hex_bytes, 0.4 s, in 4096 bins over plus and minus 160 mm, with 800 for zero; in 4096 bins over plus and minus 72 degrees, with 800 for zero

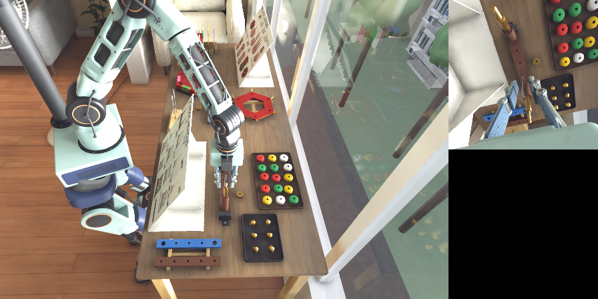R 20 783 539, 0 100 0, 100 0 3, 30. Base. Camera 921, 2 75 66, 100 -2 0

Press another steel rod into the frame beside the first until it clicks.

8098085DE800800800C95800800800
